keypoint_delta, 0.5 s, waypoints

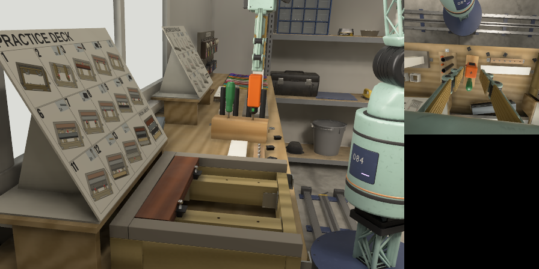R 190 123 1285, 0 100 0, -24 0 -97, 54. Base. Camera 388, 1 28 96, 100 -3 0

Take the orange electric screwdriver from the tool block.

R498521500501499501501500501 B500500500
